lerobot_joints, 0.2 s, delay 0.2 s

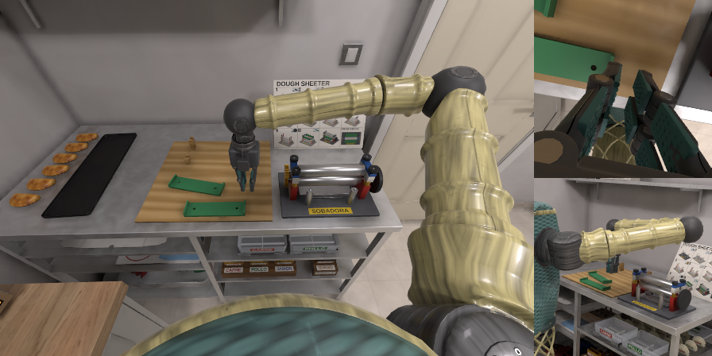R joints 104 46 77 123 -82 -83 97, 599 -123 989, -1 0 -100, -38 -93 1, 16. Torso joints 642. Base. Head -19 45. Camera 127 -27 1492, 66 -23 -71, -32 -95 0
{"j1.pos": 104.3, "j2.pos": 46.4, "j3.pos": 77.1, "j4.pos": 123.2, "j5.pos": -82.5, "j6.pos": -83.0, "j7.pos": 97.2, "grip.pos": 14, "t1.pos": 642.0, "forward.pos": 0.0, "left.pos": 0.0, "turn_left.pos": 0.0, "pan.pos": -18.9, "tilt.pos": 45.3}

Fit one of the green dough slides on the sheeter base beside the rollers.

{"j1.pos": 100.2, "j2.pos": 44.1, "j3.pos": 74.3, "j4.pos": 122.7, "j5.pos": -88.3, "j6.pos": -78.8, "j7.pos": 96.0, "grip.pos": 14, "t1.pos": 642.3, "forward.pos": 0.1, "left.pos": 0.0, "turn_left.pos": 0.0, "pan.pos": -18.9, "tilt.pos": 45.3}
